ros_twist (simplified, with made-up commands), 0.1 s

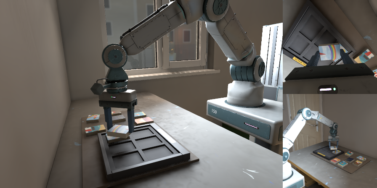R 669 73 74, -1 -1 -100, 76 -65 0, 67. Base. Camera 757 583 291, -30 -93 -21, -95 32 -5

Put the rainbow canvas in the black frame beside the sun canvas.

twist: {linear: {x: 0.009, y: 0.044, z: -0.002}, angular: {x: -0.02, y: 0.01, z: 0.72}}
gripper: {position: 0.064}
cmd_vel: {linear: {x: 0.000, y: 0.000}, angular: {z: 0.00}}
